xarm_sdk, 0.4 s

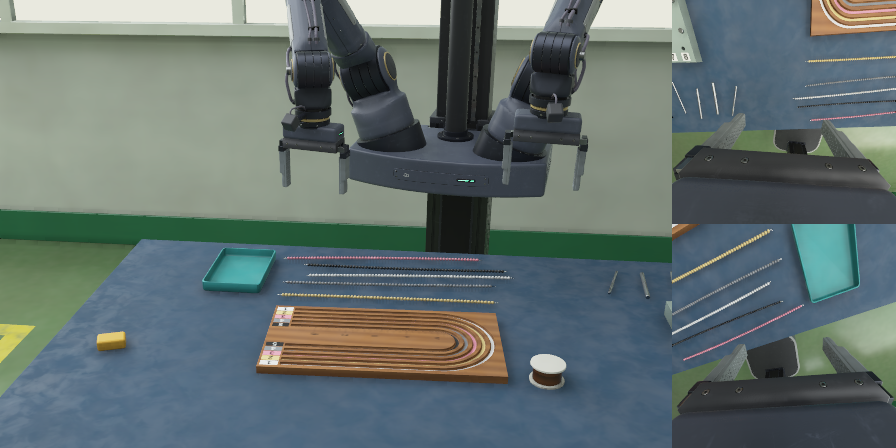R 491 -193 976, 0 0 -100, -8 -100 0, 110. L 505 237 1029, -1 -2 -100, 6 -100 2, 110. Camera 1914 295 1494, -89 -28 -37, -30 96 -1
right.set_servo_cartesian([491.2, -193.3, 976.4, 180.0, 0.2, -4.7])
right.set_gripper_position(850)
left.set_servo_cartesian([504.7, 236.6, 1029.0, 178.9, 0.4, 3.5])
left.set_gripper_position(850)

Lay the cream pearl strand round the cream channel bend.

right.set_servo_cartesian([585.8, -196.7, 939.2, 179.8, 0.1, -37.4])
right.set_gripper_position(443)
left.set_servo_cartesian([508.1, 316.2, 1035.2, 171.8, 6.4, 26.0])
